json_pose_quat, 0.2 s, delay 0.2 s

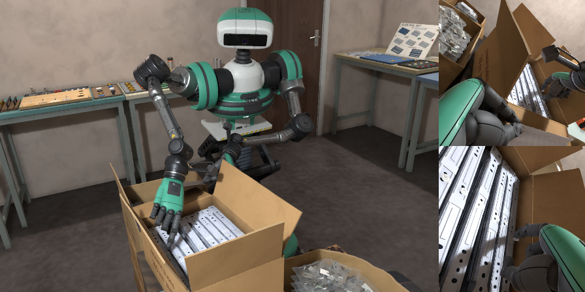R 591 -550 894, -11 -39 -91, 96 -30 1, 7, tips 25 56 115, 23 113 120, 6 44 74, -10 41 66, -21 39 60. L 447 -361 923, 15 -97 -21, -98 -18 11, 0, tips 15 -43 124, 17 -52 126, 7 -45 63, -10 -43 56, -22 -42 51. Base. Camera 1391 -742 1483, -83 38 -40, 44 90 -5
{"right": {"position": [0.591, -0.550, 0.894], "rotation": [0.129, 0.788, 0.579, -0.164], "gripper": 0.007, "thumb": [0.025, 0.056, 0.115], "index": [0.023, 0.113, 0.120], "middle": [0.006, 0.044, 0.074], "ring": [-0.010, 0.041, 0.066], "little": [-0.021, 0.039, 0.060]}, "left": {"position": [0.447, -0.361, 0.923], "rotation": [0.436, 0.619, -0.471, 0.453], "gripper": 0.000, "thumb": [0.015, -0.043, 0.124], "index": [0.017, -0.052, 0.126], "middle": [0.007, -0.045, 0.063], "ring": [-0.010, -0.043, 0.056], "little": [-0.022, -0.042, 0.051]}, "base": [0.000, 0.000, 0.000]}

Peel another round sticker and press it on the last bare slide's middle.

{"right": {"position": [0.600, -0.552, 0.895], "rotation": [0.118, 0.779, 0.591, -0.170], "gripper": 0.009, "thumb": [0.024, 0.051, 0.116], "index": [0.023, 0.105, 0.123], "little": [-0.021, 0.039, 0.059]}, "left": {"rotation": [0.435, 0.620, -0.471, 0.453], "thumb": [0.019, -0.067, 0.112], "index": [0.022, -0.025, 0.112], "ring": [-0.011, -0.042, 0.056], "little": [-0.021, -0.042, 0.051]}}
